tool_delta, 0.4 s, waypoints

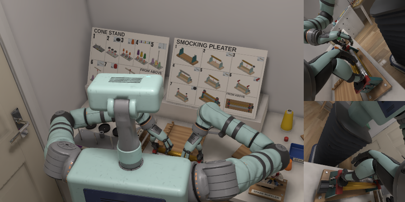R 62 1082 960, 0 100 0, -82 0 -58, 32, tips 29 20 99, 20 65 105, 6 65 105. L -60 1082 1025, 0 100 1, -92 0 40, 38, tips 14 -14 105, 20 -65 105, 6 -65 105. Base. Camera 1998, -6 63 78, 100 9 0

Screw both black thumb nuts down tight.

R495495502500500498516t474484501i500500500m500500500 L495502502500500500503t496503500i500500500m500500500
